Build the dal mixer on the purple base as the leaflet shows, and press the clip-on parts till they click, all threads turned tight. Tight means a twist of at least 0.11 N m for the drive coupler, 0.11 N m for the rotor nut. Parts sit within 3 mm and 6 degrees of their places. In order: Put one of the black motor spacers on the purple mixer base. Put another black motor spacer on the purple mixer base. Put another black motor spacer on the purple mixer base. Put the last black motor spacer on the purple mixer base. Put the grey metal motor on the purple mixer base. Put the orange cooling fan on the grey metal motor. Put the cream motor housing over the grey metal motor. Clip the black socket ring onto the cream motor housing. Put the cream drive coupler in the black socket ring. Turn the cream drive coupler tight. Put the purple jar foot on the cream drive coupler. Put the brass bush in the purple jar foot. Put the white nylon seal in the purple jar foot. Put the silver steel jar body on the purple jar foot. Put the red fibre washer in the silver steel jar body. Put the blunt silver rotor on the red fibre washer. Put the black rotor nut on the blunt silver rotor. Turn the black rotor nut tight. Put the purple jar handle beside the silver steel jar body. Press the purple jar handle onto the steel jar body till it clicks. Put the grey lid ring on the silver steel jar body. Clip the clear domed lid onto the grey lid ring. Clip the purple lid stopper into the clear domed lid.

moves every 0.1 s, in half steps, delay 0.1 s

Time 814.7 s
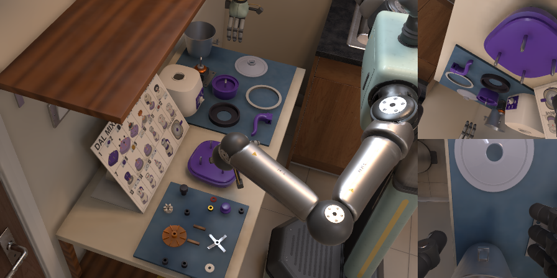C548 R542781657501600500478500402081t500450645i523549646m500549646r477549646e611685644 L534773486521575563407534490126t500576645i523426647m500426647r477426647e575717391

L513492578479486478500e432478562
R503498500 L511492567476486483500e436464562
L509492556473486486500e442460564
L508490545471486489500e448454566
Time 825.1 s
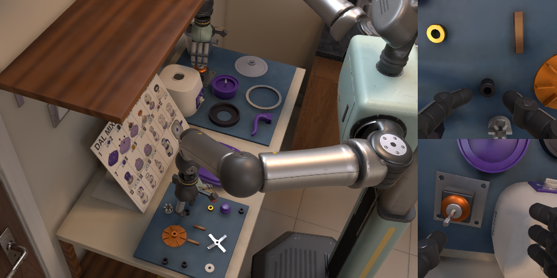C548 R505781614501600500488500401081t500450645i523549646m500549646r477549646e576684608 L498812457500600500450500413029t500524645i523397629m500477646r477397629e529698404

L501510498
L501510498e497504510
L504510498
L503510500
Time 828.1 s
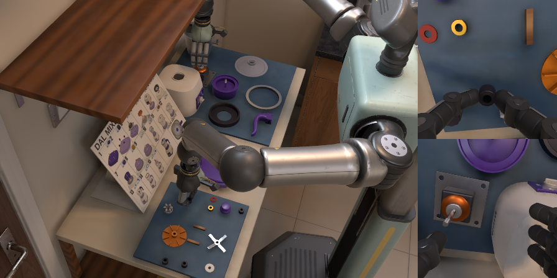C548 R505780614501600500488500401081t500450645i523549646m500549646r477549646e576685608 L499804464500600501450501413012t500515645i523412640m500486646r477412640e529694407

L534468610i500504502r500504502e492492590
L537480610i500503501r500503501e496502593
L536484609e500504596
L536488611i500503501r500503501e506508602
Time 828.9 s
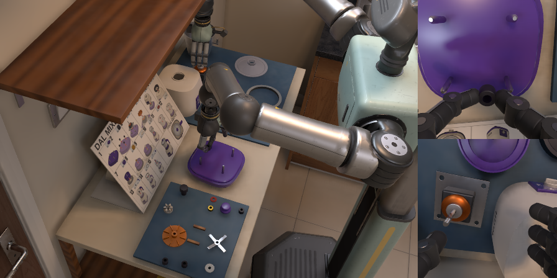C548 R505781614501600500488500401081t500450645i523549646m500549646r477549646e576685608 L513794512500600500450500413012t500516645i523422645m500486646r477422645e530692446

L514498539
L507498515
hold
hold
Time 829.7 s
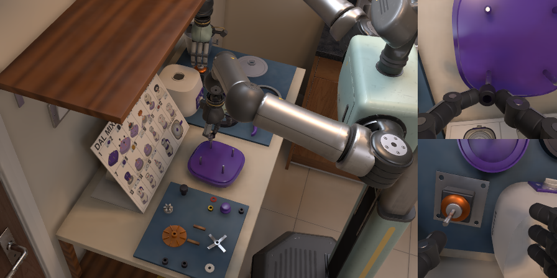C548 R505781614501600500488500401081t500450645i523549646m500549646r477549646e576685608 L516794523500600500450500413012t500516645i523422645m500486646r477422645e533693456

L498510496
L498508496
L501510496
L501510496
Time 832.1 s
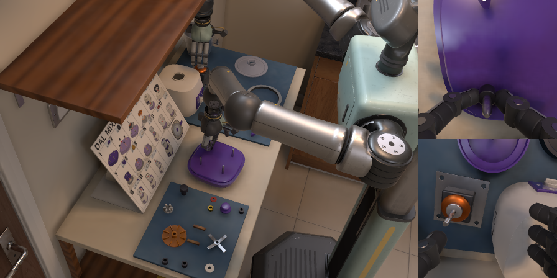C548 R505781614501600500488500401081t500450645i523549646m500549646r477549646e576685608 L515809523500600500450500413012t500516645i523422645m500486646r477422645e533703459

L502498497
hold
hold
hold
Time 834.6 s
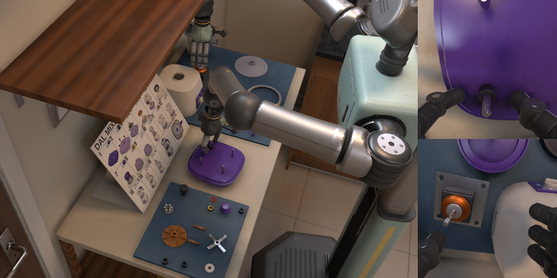C548 R505781614501600500488500401081t500450645i523549646m500549646r477549646e576685608 L515808523500600500450500413044t500532645i523397629m500470646r477397629e533703458

L502432497
L510424483
L521434453
L534460421
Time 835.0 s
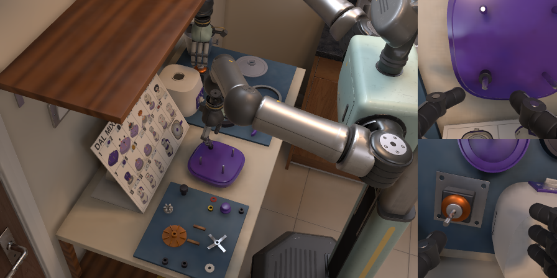C548 R505781614501600500488500401081t500450645i523549646m500549646r477549646e576684608 L517793519500600500450500413044t500532645i523397629m500470646r477397629e531693451

L543496398e480486407
L549520385e483498402
L553528381
L555528382
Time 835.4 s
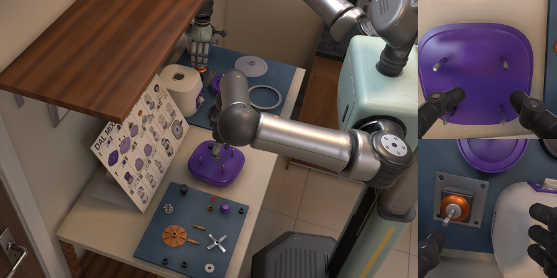C548 R505781614501600500488500401081t500450645i523549646m500549646r477549646e576685608 L527795496499600501450500413044t500532645i523397629m500470646r477397629e527692429

L553528381
L551528384e507512404
L550526388e513510409
L543522405e515512420
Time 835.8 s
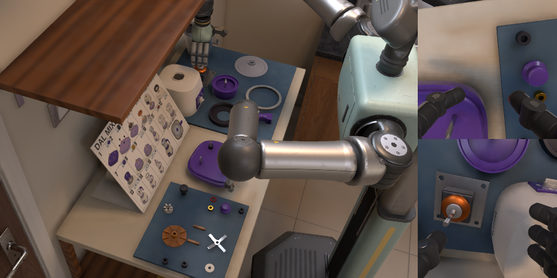C548 R505780614501600500488500401081t500450645i523549646m500549646r477549646e576685608 L537801474500600501450500413044t500532645i523397629m500470646r477397629e528694412

L531516432e513512443
L518508461
hold
L502500497
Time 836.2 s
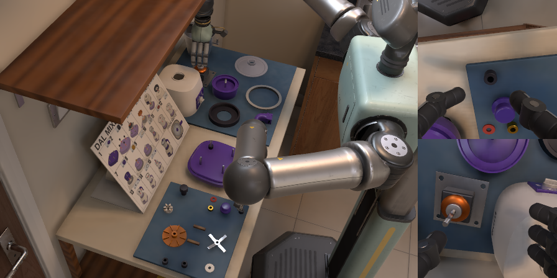C548 R505780614501600500488500401081t500450645i523549646m500549646r477549646e576685608 L543804461500600500450500413044t500532645i523397629m500470646r477397629e531696398

hold
hold
L501506498t500497500m500503500
L500518497t500493500m500506500
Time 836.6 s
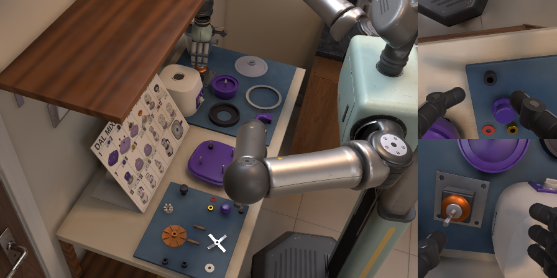C548 R505781614501600500488500401081t500450645i523549646m500549646r477549646e576685608 L542804461500600500450500413043t500531645i523397629m500471646r477397629e531696398

L497534498t500490500m500509500
L497546498t500488500m500511500
L497544498t500489500m500511500
L500536497t500496499m500505499
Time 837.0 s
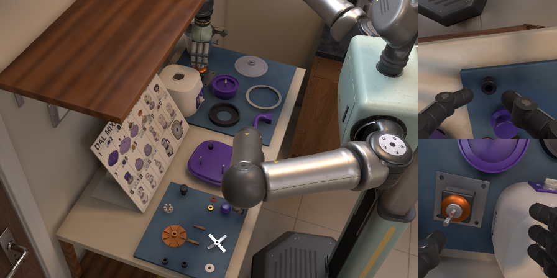C548 R505781614501600500488500401081t500450645i523549646m500549646r477549646e576685608 L542812461500600500450500413023t500521645i523397629m500480646r477397629e530701399

L501522498t500499500m500501500
L503510500t500497500m500502500
Lt500498500m500502500
Lt500495499i500502502m500507498r500502501
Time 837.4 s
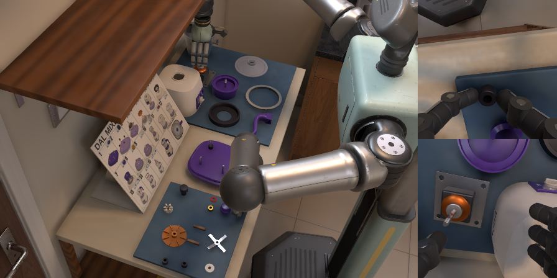C548 R505781614501600500488500401081t500450645i523549646m500549646r477549646e576685608 L541816461500600500450500413015t500517645i523397629m500485646r477397629e530705400

L501500498t500492497i500505505m500512496r500505505
Lt500491497i500507506r500506505
Lt500491497i500507505m500511496r500506505
Li500506505r500506505
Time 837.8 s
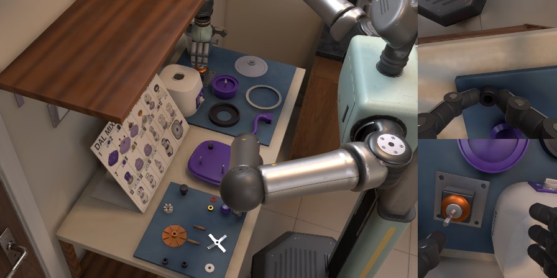C548 R505781614501600500488500401081t500450645i523549646m500549646r477549646e576685608 L541816461500600500450500413012t500516645i523404635m500486646r477403634e530705400

L503494500i500507505r500507505
L503484500i500507504r500507505
L501464498e502470501
L502440501i500505503m500512495r500505503
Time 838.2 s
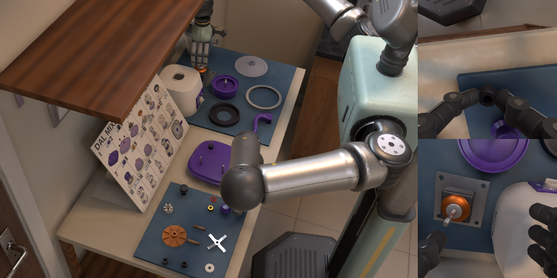C548 R505781614501600500488500401081t500450645i523549646m500549646r477549646e576685608 L541813461500600500450500413012t500516645i523412640m500486646r477411640e530702400

L499432526i500507504
L494442564
L489458598r500503502
L487472616
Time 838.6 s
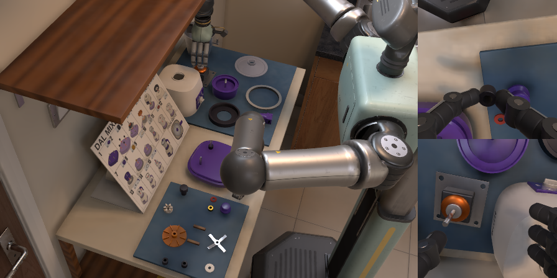C548 R505780614501600500488500401081t500450645i523549646m500549646r477549646e576685608 L540800474500600500450500413012t500516645i523419644m500486646r477414642e528695410

L488480621i500502501e491492616
L490482618e499492615
L488480617r500499499e505496607
L490482608e513500602
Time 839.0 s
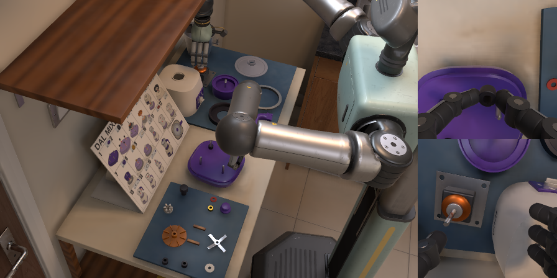C548 R505781614501600500488500401081t500450645i523549646m500549646r477549646e576684608 L536796500500600500450500413012t500516645i523420645m500486646r477416643e528693435

L492488587
L495496555i500501500r500502501
L497500525
hold
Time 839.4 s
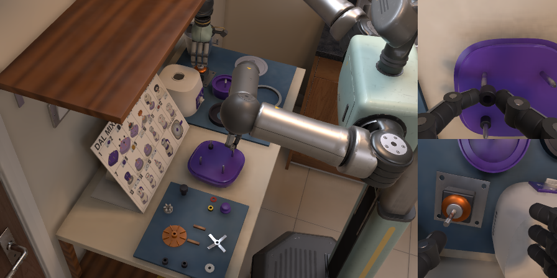C548 R505781614501600500488500401081t500450645i523549646m500549646r477549646e576685608 L535795514500600500450500413012t500516645i523421645m500486646r477417643e530694447

Li500501500r500502501
hold
hold
hold
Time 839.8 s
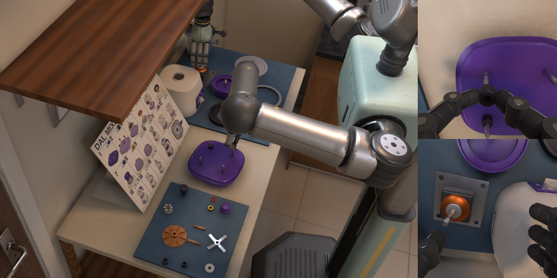C548 R505780614501600500488500401081t500450645i523549646m500549646r477549646e576684608 L535795514500600500450500413012t500516645i523422645m500486646r477418644e530694447

hold
L503500500
hold
hold
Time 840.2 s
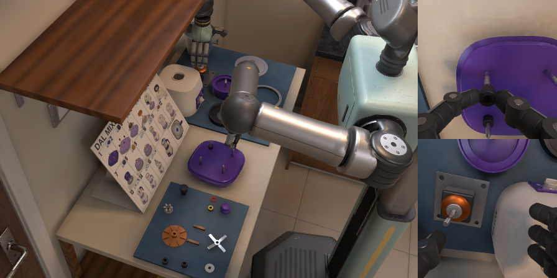C548 R505781614501600500488500401081t500450645i523549646m500549646r477549646e576685608 L535796514500600500450500413012t500516645i523422645m500486646r477418644e530694447

L502498497
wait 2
L501502498
L501508498
L503514500
L503520500
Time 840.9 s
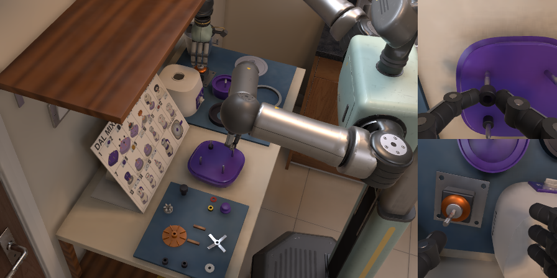C548 R505781614501600500488500401081t500450645i523549646m500549646r477549646e576685608 L535796514500600500450500413012t500516645i523422645m500486646r477418644e530694447

L502530497
L502538497
L501540498
L501536498
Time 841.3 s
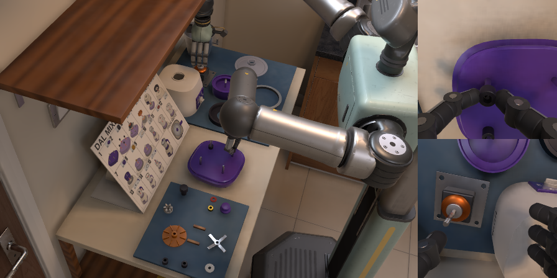C548 R505781614501600500488500401081t500450645i523549646m500549646r477549646e576685608 L535804514500600500450500413012t500516645i523422645m500486646r477418644e530700449

L502526497
L504512498
hold
hold
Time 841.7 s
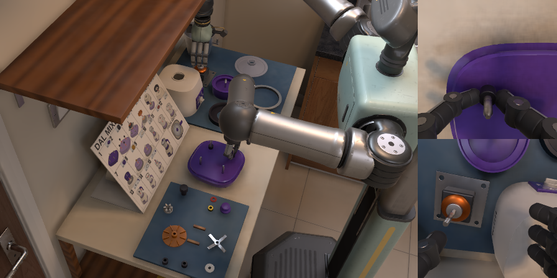C548 R505781614501600500488500401081t500450645i523549646m500549646r477549646e576685608 L535809514500600500450500413012t500516645i523422645m500486646r477418644e530703449

Lt500494498m500509497r500501500
Lt500498499m500503499
L501498498t500501500m500499500r500499500
Lr500499500
Lt500501500
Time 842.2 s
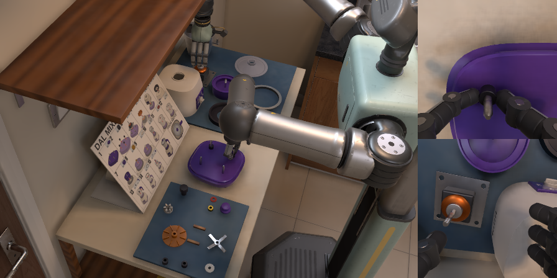C548 R505781614501600500488500401081t500450645i523549646m500549646r477549646e576685608 L535809514500600500450500413014t500517645i523422645m500485646r477418644e530703449

Lt500501500m500499500
Lt500503500m500497500
Lt500508500i500492496m500493500r500493496
Lt500512500i500486493m500490500r500489493
Lt500512500i500486492m500488500r500485490
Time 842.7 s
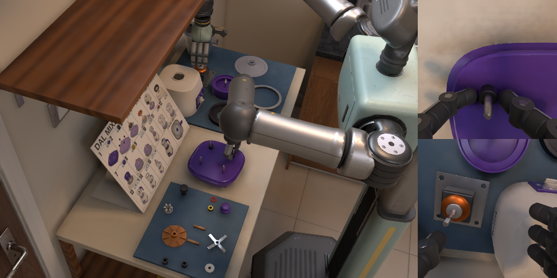C548 R505781614501600500488500401081t500450645i523549646m500549646r477549646e576685608 L535809514500600500450500413023t500521645i523419643m500480646r477415642e530703449

Li500484490r500487490
Li500488491r500490492
Li500491493r500494495
hold
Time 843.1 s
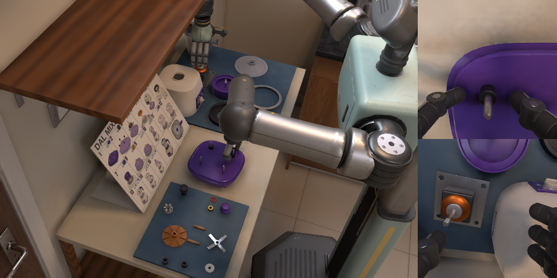C548 R505781614501600500488500401081t500450645i523549646m500549646r477549646e576685608 L535809514500600500450500413043t500531645i523400631m500470646r477399631e530703449

Lr500498498
Li500499499
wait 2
L502496497
L502484497
L502470497
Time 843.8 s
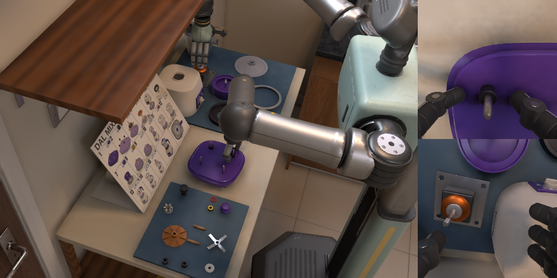C548 R505781614501600500488500401081t500450645i523549646m500549646r477549646e576685608 L535809514500600500450500413044t500532645i523398629m500470646r477398629e530702449

L501444498e502460497
L500422493
L492422467
L481440437500496500500
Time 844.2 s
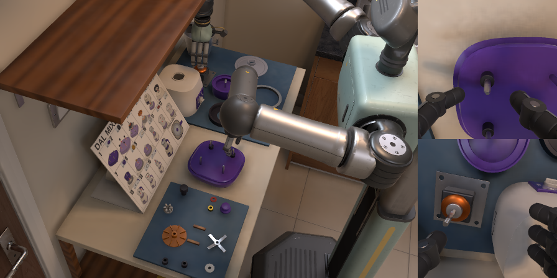C548 R505781614501600500488500401081t500450645i523549646m500549646r477549646e576685608 L535796513500600500450500413044t500532645i523398629m500470646r477397629e529692444

L467474408500494500500
L459502385498494499500
L456516378498494499500e496498392
L456518378500494500500
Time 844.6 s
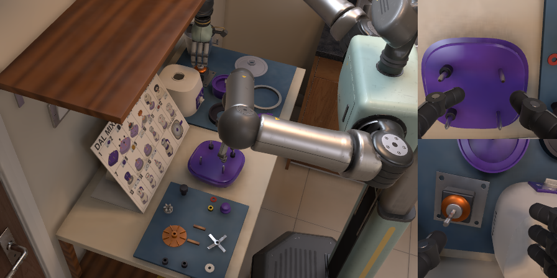C548 R505781614501600500488500401081t500450645i523549646m500549646r477549646e576685608 L527792493500600500454500411044t500532645i523398629m500470646r477397629e528690422

L458516377500494500500
L461516379500492500500
L458516379500492500500e524504404
L456518378498494499500
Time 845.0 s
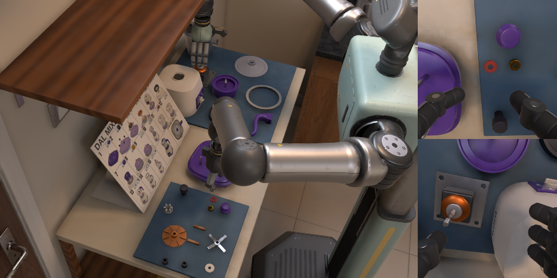C548 R505781614501600500488500401081t500450645i523549646m500549646r477549646e576685608 L519795470500600501458501409044t500532645i523398629m500470646r477397629e530691404

L456518376497494500500
L456516378499494502500
L458516379499494502500e537508428
L456516378499492502500e534506441
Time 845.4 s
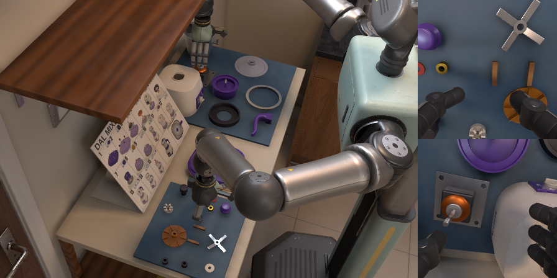C548 R505781614501600500488500401081t500450645i523549646m500549646r477549646e576685608 L509799443501600500462500408044t500532645i523398629m500470646r477397629e537693384

L459516382500492500500e534510446
L463514393500494500500e528514456
L474512420e519514474
L483506451499498502500e512516484
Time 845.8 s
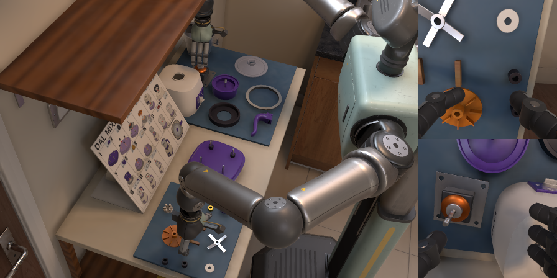C548 R505780614501600500488500401081t500450645i523549646m500549646r477549646e576685608 L499803415501600500467501406044t500532645i523398629m500470646r477397629e546696370

L493500478e504518491
Le498508499
hold
hold
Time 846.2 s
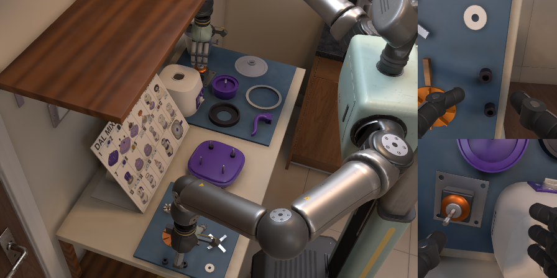C548 R505780614501600500488500401081t500450645i523549646m500549646r477549646e576684608 L498804411500600500468500405044t500532645i523398629m500470646r477397629e547697368

hold
hold
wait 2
L502498501
hold
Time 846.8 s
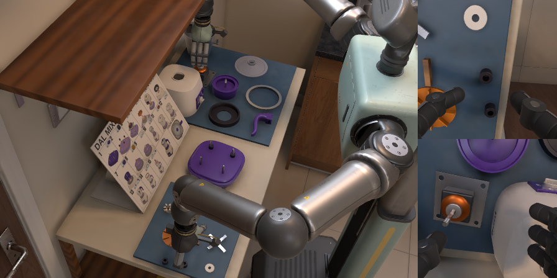C548 R505780614501600500488500401081t500450645i523549646m500549646r477549646e576684608 L498804411500600500468500405044t500532645i523398629m500470646r477397629e547697368

hold
hold
L503506500t500497500m500503500
L503516500t500493500m500507500
L503534502t500490500m500510500
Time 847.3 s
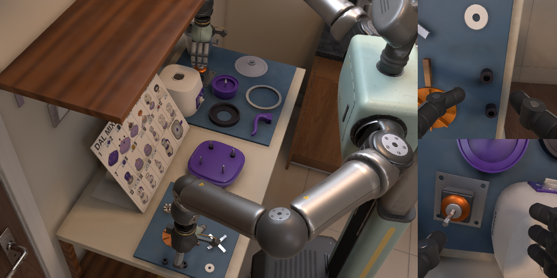C548 R505780614501600500488500401081t500450645i523549646m500549646r477549646e576684608 L498805412500600500468500405039t500530645i523398629m500472646r477397629e547698369

L502546504t500488500m500511500
L502544504
L500534503t500496499i500501501m500505499r500501501
L503522500t500499500i500499500m500501500r500500501
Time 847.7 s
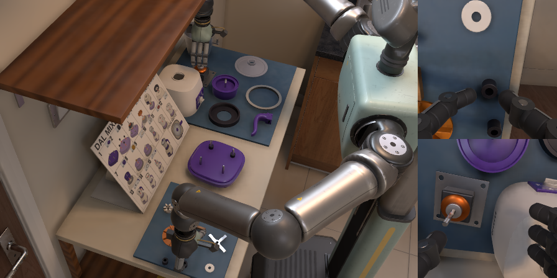C548 R505781614501600500488500401081t500450645i523549646m500549646r477549646e576684608 L498815412500600500468500405019t500519645i523398629m500483646r477398629e545703371

L503510500t500497500m500503500
L503504500t500499500m500502500
Lt500495499i500502502m500507498r500502502
Lt500492497i500505504m500511495r500504504
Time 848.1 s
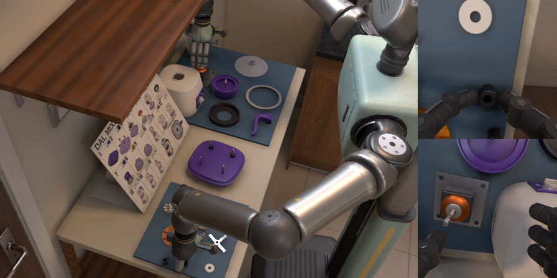C548 R505780614501600500488500401081t500450645i523549646m500549646r477549646e576684608 L498816412500600500468500405016t500518645i523398630m500485646r477399631e545704371

Li500508506m500511496r500507506
L503496500t500491497i500507505r500508506
L503486500i500506505m500510497r500507505
L502472504500498500500t500494498i500507504m500508497r500506504
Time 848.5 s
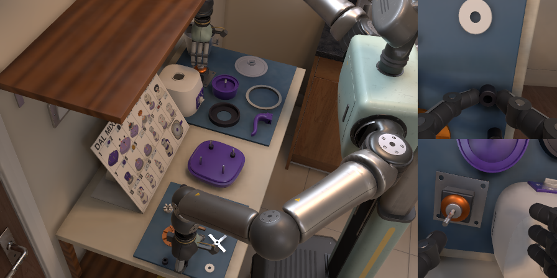C548 R505781614501600500488500401081t500450645i523549646m500549646r477549646e576684608 L498815412500600500468500405013t500516644i523406636m500486646r477408637e545703371

L505456523500494500500t500497499i500507504m500505498r500506504
L509446550500490500500i500504503m500506498e486474520
L509454587500484500500i500505503r500503501e468476548
L512472614500480500500i500503502r500501500
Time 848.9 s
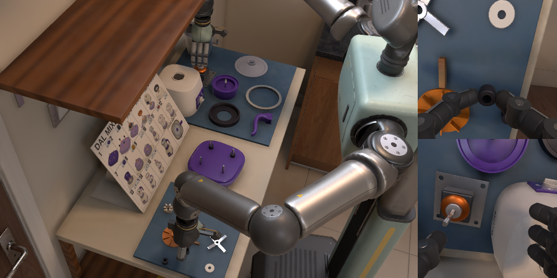C548 R505780614501600500488500401081t500450645i523549646m500549646r477549646e576684608 L498807420500600500473500404013t500516644i523411640m500485646r477413641e544700372

L516480626500478500500t500497499i500499499m500505498
L516480626501476498500i500499499m500507498r500501501
L517482625501476498500t500496498i500501500m500508497r500503502
L517482625501476498500t500495499i500504502m500509497r500505502e462500595
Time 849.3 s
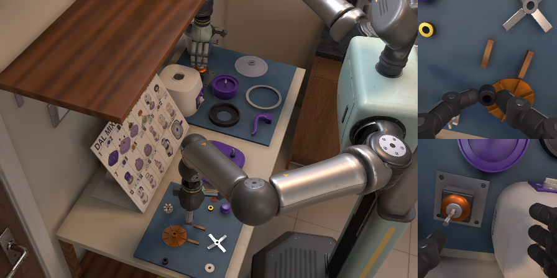C548 R505781614501600500488500401081t500450645i523549646m500549646r477549646e576685608 L501802451500600500492500400013t500516644i523414641m500485646r477414642e533699392

L517482625500476500500t500494498i500505503m500510496e466498606
L517482628500476500500t500493498i500505503m500511496r500504502e473490611
L517482628500478500500i500504502r500503502e481484619
L514480625502478501500t500492497m500511496r500503502e490490618
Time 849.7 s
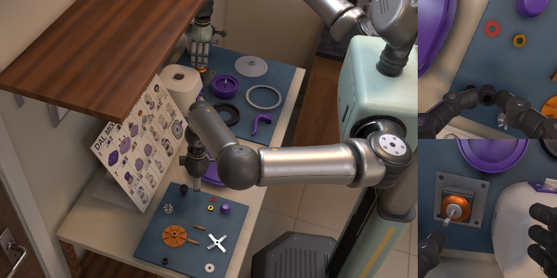C548 R505781614501600500488500401081t500450645i523549646m500549646r477549646e576685608 L504799475501600499508499400013t500516644i523419644m500486646r477419644e528698409

L514482618502478501500e498494609
L515484606503480500500i500502500e507488608
L510490576502484501500e509490580
L507496542502490501500
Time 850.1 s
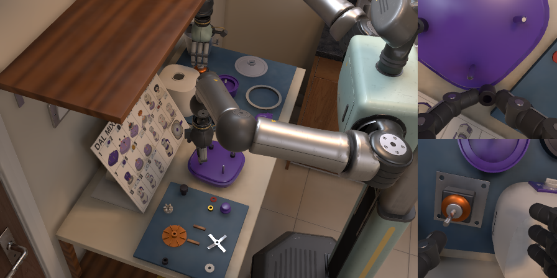C548 R505781614501600500488500401081t500450645i523549646m500549646r477549646e576685608 L507795502500600500525500403012t500516644i523423645m500486646r477422645e528694437

L504500512
hold
L501500496
hold
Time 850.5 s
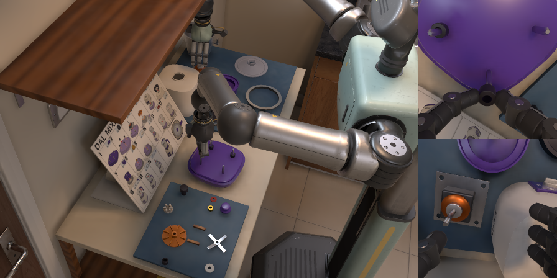C548 R505780614501600500488500401081t500450645i523549646m500549646r477549646e576685608 L507795504500600500526500404012t500516644i523423645m500486646r477422645e528695439

hold
L504502498
L502508497
L502514494
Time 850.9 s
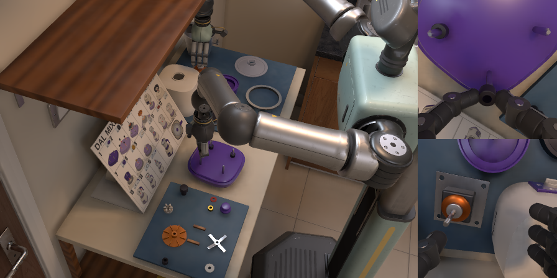C548 R505781614501600500488500401081t500450645i523549646m500549646r477549646e576685608 L507796504500600500526500403012t500516644i523423645m500486646r477422645e528696439

L502522494
L501530496
L501536498
L501540498
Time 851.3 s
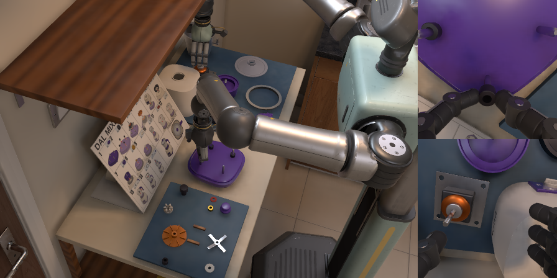C548 R505781614501600500488500401081t500450645i523549646m500549646r477549646e576685608 L507802504500600500526500403012t500516644i523423645m500486646r477422645e528698439

L502536497500500500500
L502526497
L501512498
hold
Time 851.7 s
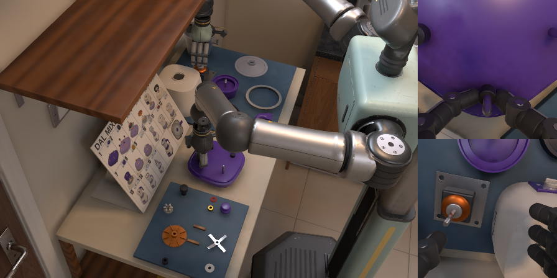C548 R505781614501600500488500401081t500450645i523549646m500549646r477549646e576685608 L507809504500600500526500403012t500516644i523423645m500486646r477422645e528704441

L502500497
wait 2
Lt500497499m500506498
Lt500501500m500501500
L502498497m500499500
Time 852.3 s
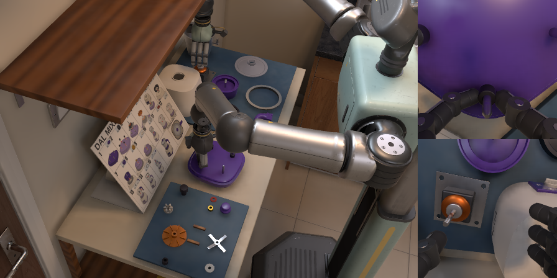C548 R505781614501600500488500401081t500450645i523549646m500549646r477549646e576685608 L507809504500600500526500403013t500516644i523423645m500485646r477422645e528704441

Lt500501500
Lt500501500m500499500
Lt500502500i500498499m500499500r500498499
Lt500506500i500495498m500495500r500496498
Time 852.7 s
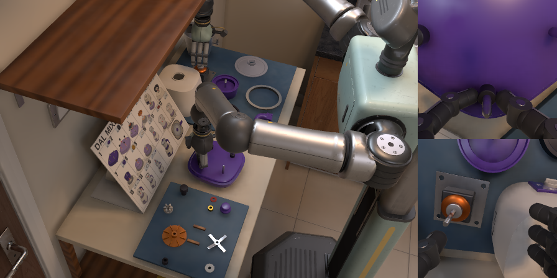C548 R505781614501600500488500401081t500450645i523549646m500549646r477549646e576685608 L507809504500600500526500403017t500518644i523422645m500483646r477421645e528704440

Lt500511500i500486493m500491500r500486492
Lt500512500i500485492m500489500r500484490
Lt500510500i500487491m500491500r500487491
Li500488491m500494500r500488491
